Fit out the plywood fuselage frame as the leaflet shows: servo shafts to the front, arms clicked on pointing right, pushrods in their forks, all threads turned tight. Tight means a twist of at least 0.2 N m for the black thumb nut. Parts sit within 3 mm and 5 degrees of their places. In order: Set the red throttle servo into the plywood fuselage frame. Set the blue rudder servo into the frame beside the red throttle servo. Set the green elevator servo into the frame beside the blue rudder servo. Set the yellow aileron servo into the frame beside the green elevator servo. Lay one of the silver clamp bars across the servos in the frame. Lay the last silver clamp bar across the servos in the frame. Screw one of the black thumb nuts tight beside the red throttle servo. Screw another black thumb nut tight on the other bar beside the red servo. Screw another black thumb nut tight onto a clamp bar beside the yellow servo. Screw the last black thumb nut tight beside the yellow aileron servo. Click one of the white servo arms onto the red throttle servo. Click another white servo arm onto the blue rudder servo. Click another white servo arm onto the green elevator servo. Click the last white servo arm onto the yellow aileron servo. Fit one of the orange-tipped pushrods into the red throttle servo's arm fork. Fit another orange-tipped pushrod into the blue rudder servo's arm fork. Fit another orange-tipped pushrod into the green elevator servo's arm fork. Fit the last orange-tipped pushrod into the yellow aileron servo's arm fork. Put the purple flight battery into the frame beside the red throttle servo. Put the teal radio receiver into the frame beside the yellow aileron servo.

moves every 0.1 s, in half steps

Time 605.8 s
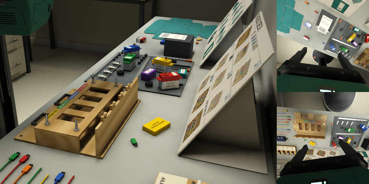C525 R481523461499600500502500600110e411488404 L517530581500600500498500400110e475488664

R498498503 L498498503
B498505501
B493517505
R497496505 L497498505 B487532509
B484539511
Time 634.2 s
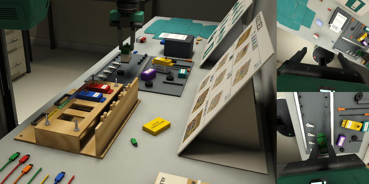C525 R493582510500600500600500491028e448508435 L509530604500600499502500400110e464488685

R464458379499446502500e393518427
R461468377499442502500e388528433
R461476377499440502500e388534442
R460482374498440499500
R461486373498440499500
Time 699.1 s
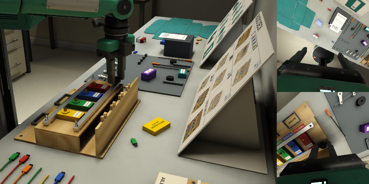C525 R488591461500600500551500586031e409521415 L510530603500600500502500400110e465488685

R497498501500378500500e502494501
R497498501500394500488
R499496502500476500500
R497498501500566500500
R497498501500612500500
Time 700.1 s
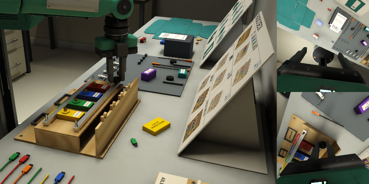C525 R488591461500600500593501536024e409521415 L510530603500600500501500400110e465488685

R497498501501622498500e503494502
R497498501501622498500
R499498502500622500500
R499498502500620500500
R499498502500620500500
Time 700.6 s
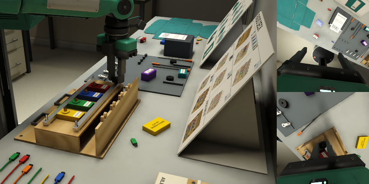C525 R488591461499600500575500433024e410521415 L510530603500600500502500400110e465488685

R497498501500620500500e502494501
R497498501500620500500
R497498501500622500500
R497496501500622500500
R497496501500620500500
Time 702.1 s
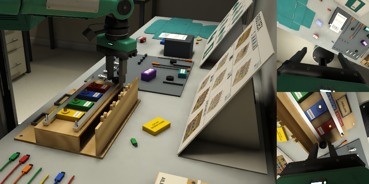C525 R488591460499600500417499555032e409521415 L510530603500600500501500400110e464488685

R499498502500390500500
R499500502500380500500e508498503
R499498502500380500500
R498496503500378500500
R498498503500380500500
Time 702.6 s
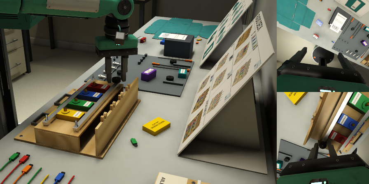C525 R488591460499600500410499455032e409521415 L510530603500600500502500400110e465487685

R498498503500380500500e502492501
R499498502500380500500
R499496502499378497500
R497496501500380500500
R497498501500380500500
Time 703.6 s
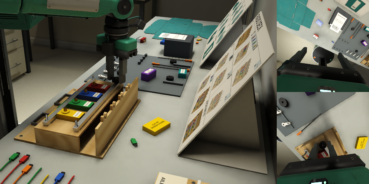C525 R488591461499600500588500452032e409521415 L510530603500600500502500400110e465488685

R499498502500380500500
R499496502500378500500
R497498501500380500500
R497498501500380500500
R499498502500380500500e508496503
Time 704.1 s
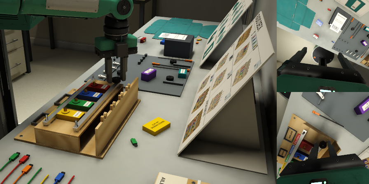C525 R488591461500600500583500556032e409522415 L510530603500600500502500400110e465488685

R499496502500380500500
R499496502498378499500
R496498502498378499500e502496501
R498498503500388500500
R499496502500428500500
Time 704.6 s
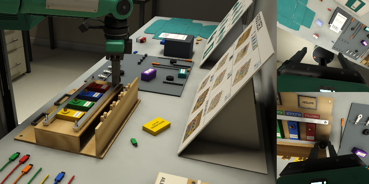C525 R488591461500600500490500600032e409521415 L510530603500600500502500400110e464488685

hold
hold
hold
R499498502500548500487
R499498502500596500500
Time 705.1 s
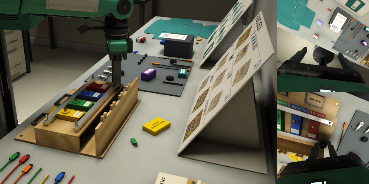C525 R488591461500600500490500600026e409521415 L510530603500600500502500400110e464488685

R497498501500618500500e508496503
R497498501500620500500
R499498502500620500500
R499498502500622500492
R499498502500620500500e508498503
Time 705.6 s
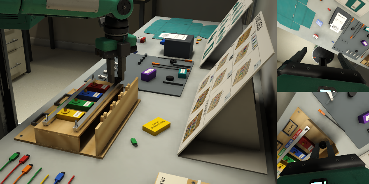C525 R488591461500600500583500555024e409521415 L510530603500600500502500400110e465487685

R497498501500620500500
R497498501500620500500
R497498501500620500500e503494502
R499498502500620500500
R499498502500620500500
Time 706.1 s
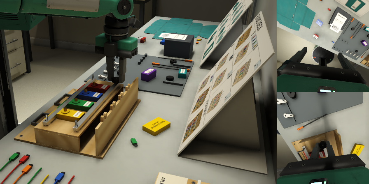C525 R488591461500600500588500452024e409521415 L510530603499600500502500400110e464488685

R499496502500622500500
R497496501500620500500e506498501
R497496501500620500500
R497496501500620500500
R497496501501620498500e503496502
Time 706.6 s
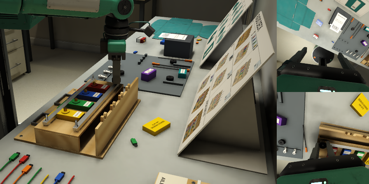C525 R488591461499600500498500400024e410521415 L510530603500600500502500400110e465488685

R499496502501620498500
R499496502500620500500
R497496501500622500500
R496498502500622500500e502494501
R497498501500624500500
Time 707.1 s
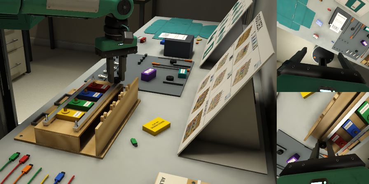C525 R488591461500600500411500454025e409521415 L510530603500600500502500400110e465488685

R497498501500622500500
R497498501500616500500
R499498502500574500500
hold
hold
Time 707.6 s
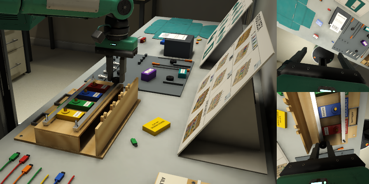C525 R488591460499600500404499528025e409521415 L510530603500600500501500400110e464488684

hold
R499496502500502500510
R499496502500502500507
hold
R496498502
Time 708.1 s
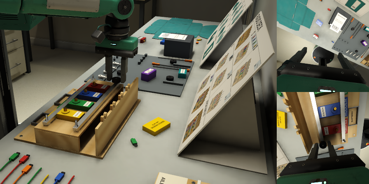C525 R489591461499600500404499529031e409521415 L510530603500600500502500400110e465488684

R496492502
R497480501
R497472508500494500500
R497474520500480500500
R499480539500458500505e525484506
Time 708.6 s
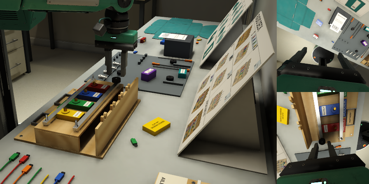C525 R488586463499600500402499519031e410521415 L510530603500600500502500400110e464488685

R498486560500436500500e538476511
R498492579500416500500e554470519
R500496592500402500500
R500500599500392500500
R502506600500390500500
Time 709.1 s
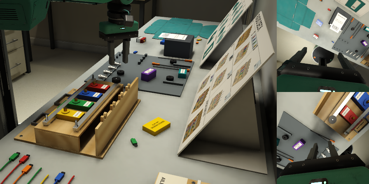C525 R489585485499600500420499440036e423514420 L510530603500600500502500400110e464488684

R501514597500392500500e580478538
R501520597501394498500e581482543
R499530586501406498500e574490543
R499536570500424500500
R498536546500450500500
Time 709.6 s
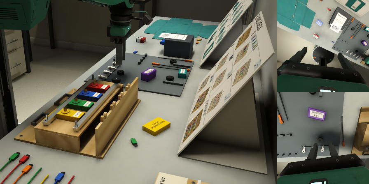C525 R489593506499600499490499400036e442511430 L510530604500600500502500400110e465488685

R497530524503474499500
R496520510503490499500
R498508503
R499500502500500500500
hold
hold
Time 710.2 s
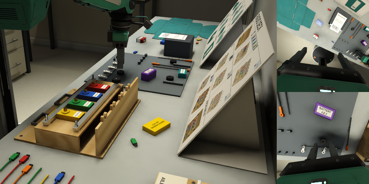C525 R489597508499600500498500400036e446513432 L510530604500600500502500400110e464488685

hold
hold
R498498499
hold
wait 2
R497500501500492500500
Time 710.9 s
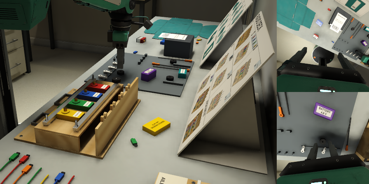C525 R489597508499600500498500400036e445513432 L510530604500600500502500400110e464488685

R497504501500484500500
R499506502500474500500
R499506502498470499500
R497506501498472499500
R497506501500480500500
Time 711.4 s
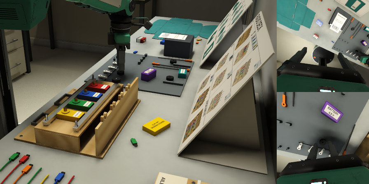C525 R489599508500600499521500402036e446514432 L510530604500600500502500400110e464488685

R497514501500488500500
R500522500e510504506
R499522502e510504506
R499516502e509504505
R497510501
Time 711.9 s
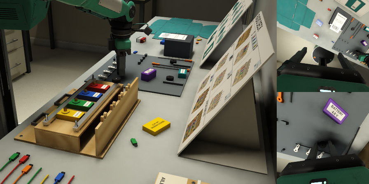C525 R489604508499600499524500403036e447515433 L510530604500600500502500400110e465488685

R497504501
R497502501
hold
R499498502
R499498502500500500463
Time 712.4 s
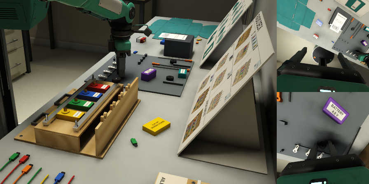C525 R489605508499600499524500403036e447515433 L510530604500600500502500400110e465488685

hold
hold
hold
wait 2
R497482501500498500500
R496466495500490500500
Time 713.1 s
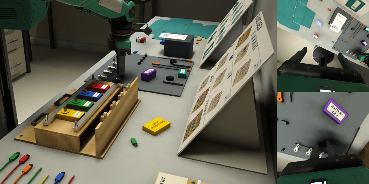C525 R489602508499600500526500403024e447515433 L510530603499600500502500400110e465488685

R492450483500462500500
R486444470500432500500
R479448459500408500500e450486471
R476460452500394500500
R475468449498386499500
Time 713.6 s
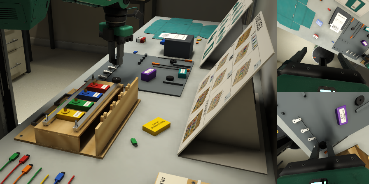C525 R485591498500600500584500446024e435512426 L509530603500600500502500400110e465488685

R476476448497384501500
R476480448497384501500e445508475
R475484449499384502500
R474486451500384500500
R475488449500382500500
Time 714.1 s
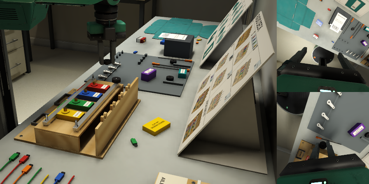C525 R479586484500600500589500546024e418517418 L510530603500600500502500400110e464488685

R475490449497384501500
R475492449497384501500e444520484
R477494450499384502500e445516487
R477496450500384500500
R478498456500394500500
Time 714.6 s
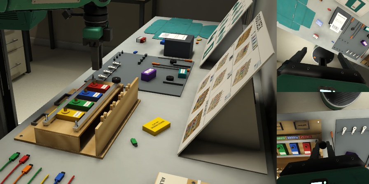C525 R473585471500600501505499600024e402524413 L510530603499600500502500400110e465488685

R481500462497410501500
R488504474497438501500
R492506486500466500500
R496504495500486500500
hold
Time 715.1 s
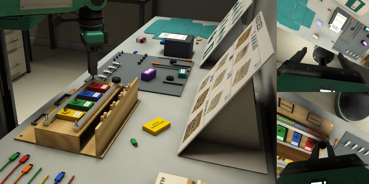C525 R471587465500600501466499594024e395527412 L510530603500600500502500400110e465488685

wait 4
R498496503
hold
hold
R499498502
hold
hold
R498502503
R498504503
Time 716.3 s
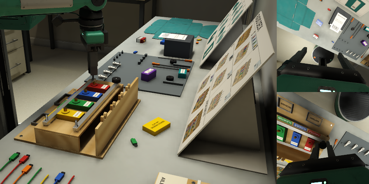C525 R471587466500600500466499594024e395527412 L510530603500600500502500400110e465488685

R499504502
R499504502
R499506502
R496506502
hold
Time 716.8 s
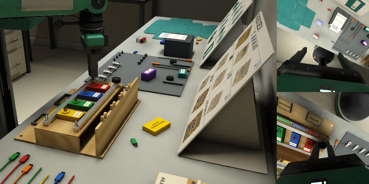C525 R471589466500600500466499594024e395527412 L510530603500600500502500400110e465488685

hold
hold
R499502502
R499506502
R499508502
R499506502500508500500
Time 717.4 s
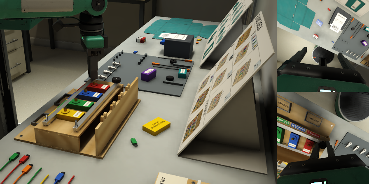C525 R471590466499600500466499594024e395527412 L510530603500600500502500400110e465488685

R499502502500548500500
R499500502498592499500
R497500501500616500500
R497500501500622500500
R497500501500622500500
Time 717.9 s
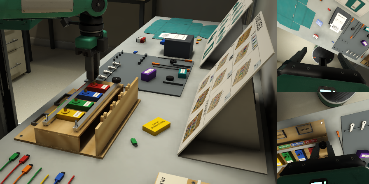C525 R471591466500600500541500591024e396527412 L510530604500600500502500400110e465488685

R499500502500622500500
R499500502500622500500
R499500502500624500500
R499500502500622500500
R499500502500620500500
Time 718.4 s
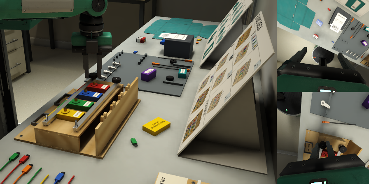C525 R471591466500600500600500504024e396527412 L510530603500600500501500400110e465488684

R499500502500622500500
R499500502500622500500
R499500502500622500500
R499500502500620500500
R499500502500622500500
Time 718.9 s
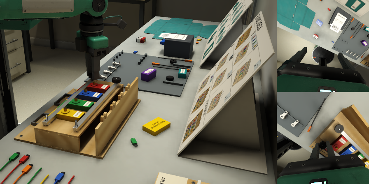C525 R471591466499600500549500413024e396528412 L510530603500600500502500400110e465488684

R499500502500622500500e503494499
R499500502501622498500
R499500502500620500500
R499500502500622500500
R499500502501622498500
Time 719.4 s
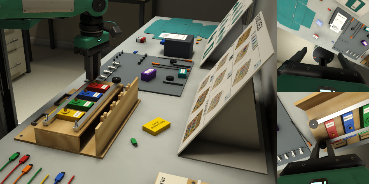C525 R471591466499600500445499416024e396527412 L510530603500600500502500400110e465487685

R499500502500622500500
R499500502500620500500
R499500502501620498500
R499500502500622500500
R499500502500622500500
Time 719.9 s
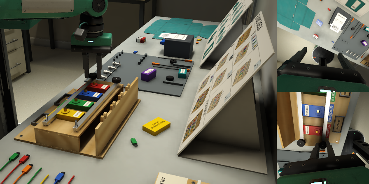C525 R471591466499600500401499511024e396527412 L510530603500600500502500400110e465487685

R499500502501606498510
R499498502500524500507
R497498501500436500500
R498496503498390499500
R498496503498380499500
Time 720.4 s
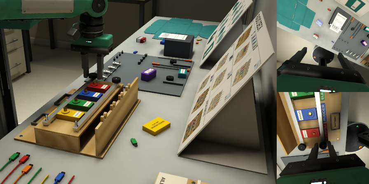C525 R471591466499600500401499510031e396527412 L510530603499600500502500400110e465487685

R498496503500380500500
R499498502500380500500
R497498501500378500500
R497498501500378500500
R499498502500380500500
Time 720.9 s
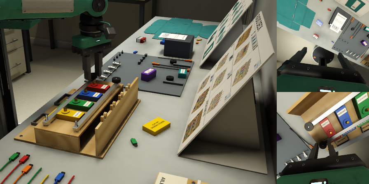C525 R471591466499600500446499416031e396527412 L510530603500600500502500400110e465487685

R499498502498380499500
R499496502498378499500
R496498502500380500500e502502501
R497498501500380500500e502502501
R499498502500380500500e502500501
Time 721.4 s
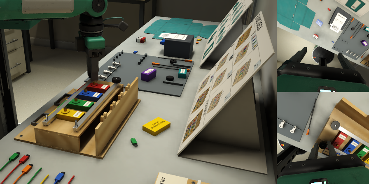C525 R471591466499600499549500413031e396528412 L510530603500600500502500400110e465488685

R499498502500380500500e503500499
R499498502500380500500e502500501
R499496502500380500500e502502501
R499496502500380500500e502500501
R496498502500380500500e502500501
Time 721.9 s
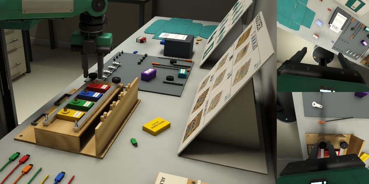C525 R471591466500600500600500504031e396528412 L510530603500600500502500400110e465488685

R496498502498380499500e502500501
R499498502498380499500e504502500
R499498502500380500500e504500500
R499498502499380502500e504500500
R497498501500380500500e504500500
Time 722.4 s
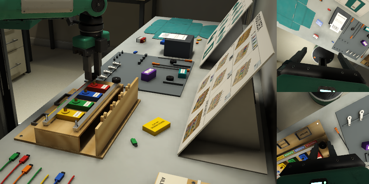C525 R471591466500600500543500590031e395528412 L510530603500600500502500400110e465487685

R497498501500380500500e502502501
R497498501498388499500e503500499
R499498502498428499500
hold
R498498503500496500500
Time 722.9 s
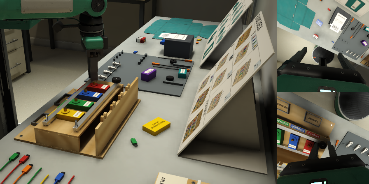C525 R471591466500600500469500595031e395528412 L510530603500600500502500400110e465487685

hold
R497498501500508500488
R499498502500548500500
R499498502500594500500
R499498502500616500500
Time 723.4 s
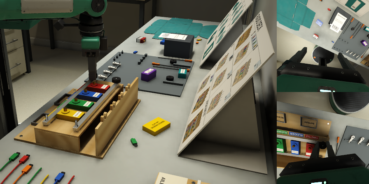C525 R471591466500600500502500600024e395528412 L510530603500600500502500400110e465487685

R499498502500620500500
R499498502500620500493
R499498502500620500500
R499498502500620500504
R499498502500620500500
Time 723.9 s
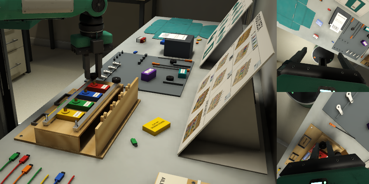C525 R471591466500600499590501544024e396528412 L510530603500600500502500400110e465487685

R499498502501622498500
R499498502501622498500
R497498501500620500500
R497498501500620500500
R497498501500622500500
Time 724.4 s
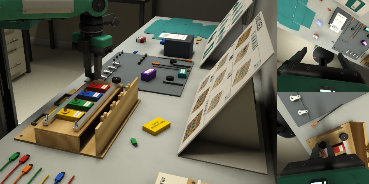C525 R471591466499600499581500441024e396528412 L510530603499600500502500400110e465487685

R497498501500622500500
R497496501500620500500
R497496501501620498500
R497496501501620498500
R497496501500622500500
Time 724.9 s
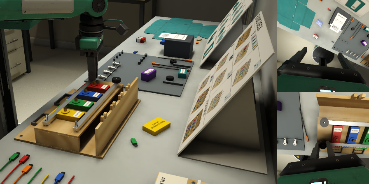C525 R471591466500600499485499401024e396528412 L510530603499600500502500400110e465487685

R496496502500620500500
R496496502500620500500
R496496502500620500500
R496496502500622500500
R498496503500620500500
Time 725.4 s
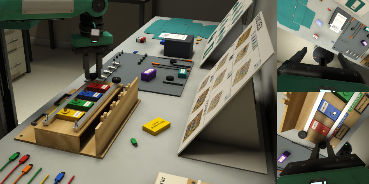C525 R471591465499600499405499469024e396528412 L510530603500600500502500400110e465487685

R498496503500620500500
R498496503501620498500
R498496503501604498510
R499496502500522500508
R497496501500436500500
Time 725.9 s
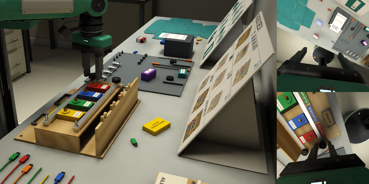C525 R471590466499600499412500548034e396528412 L510530603500600500501500400110e465487685

R499498502500390500500
R499498502500380500500
R499498502500380500500
R497498501500380500500
R497498501498380499500
